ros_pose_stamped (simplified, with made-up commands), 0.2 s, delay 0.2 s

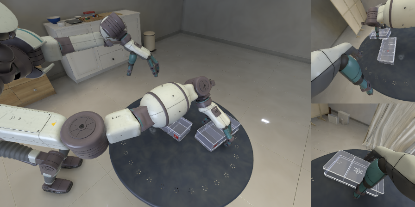R 1084 -73 719, 15 11 -98, 59 -80 0, 119, tips 21 -14 152, 30 130 154, 6 130 155. L 719 163 893, 0 0 -100, -100 0 0, 119, tips 22 14 152, 30 -130 154, 6 -130 154. Camera 813 -525 1285, -3 75 -66, 100 3 -1
right_pose: {position: {x: 1.0843, y: -0.0726, z: 0.7191}, orientation: {x: -0.946, y: -0.312, z: -0.087, w: 0.028}}
right_gripper: {position: 0.1190}
right_thumb: {thumb_x: 0.0213, thumb_y: -0.0136, thumb_z: 0.1519}
right_index: {index_x: 0.0299, index_y: 0.1296, index_z: 0.1536}
right_middle: {middle_x: 0.0057, middle_y: 0.1302, middle_z: 0.1545}
left_pose: {position: {x: 0.7192, y: 0.1631, z: 0.8934}, orientation: {x: 0.707, y: -0.707, z: 0.000, w: 0.000}}
left_gripper: {position: 0.1190}
left_thumb: {thumb_x: 0.0215, thumb_y: 0.0136, thumb_z: 0.1519}
left_index: {index_x: 0.0299, index_y: -0.1296, index_z: 0.1536}
left_middle: {middle_x: 0.0058, middle_y: -0.1301, middle_z: 0.1545}

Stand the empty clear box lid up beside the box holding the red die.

right_pose: {position: {x: 1.0843, y: -0.0725, z: 0.7192}, orientation: {x: -0.946, y: -0.312, z: -0.087, w: 0.028}}
right_gripper: {position: 0.0982}
right_thumb: {thumb_x: 0.0215, thumb_y: 0.0005, thumb_z: 0.1532}
right_index: {index_x: 0.0298, index_y: 0.1155, index_z: 0.1546}
right_middle: {middle_x: 0.0058, middle_y: 0.1160, middle_z: 0.1545}
left_pose: {position: {x: 0.7192, y: 0.1630, z: 0.8934}, orientation: {x: 0.707, y: -0.707, z: 0.000, w: 0.000}}
